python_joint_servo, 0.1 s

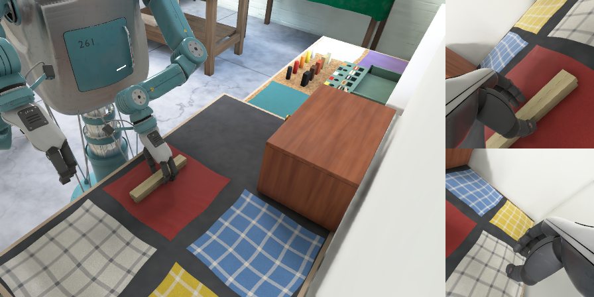R joints 38 25 2 121 27 -113 12, 491 -311 226, 0 0 -100, 100 0 0, 26, tips 16 29 123, 21 67 125, 4 72 125. L joints 59 -2 -82 80 15 -87 82, 484 -75 29, 0 0 -100, -100 -6 0, 37, tips 15 -21 125, 21 -72 126, 4 -73 126. Torso joints 315. Base. Camera 1003 -429 687, -48 57 -67, 73 68 6
right.servo_j([0.660, 0.430, 0.036, 2.116, 0.471, -1.974, 0.205])
right.gripper.move(0.026)
right.move_thumb(0.016, 0.029, 0.123)
right.move_index(0.021, 0.067, 0.125)
right.move_middle(0.004, 0.072, 0.125)
left.servo_j([1.032, -0.033, -1.425, 1.403, 0.258, -1.515, 1.440])
left.gripper.move(0.037)
left.move_thumb(0.015, -0.021, 0.125)
left.move_index(0.021, -0.072, 0.126)
left.move_middle(0.004, -0.073, 0.126)
torso.move(0.315)
base.move(0.000, 0.000, 0.000)

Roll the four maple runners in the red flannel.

right.gripper.move(0.037)
right.move_thumb(0.015, 0.021, 0.124)
right.move_index(0.021, 0.073, 0.126)
right.move_middle(0.004, 0.073, 0.125)
left.move_thumb(0.015, -0.020, 0.125)
left.move_middle(0.004, -0.073, 0.125)
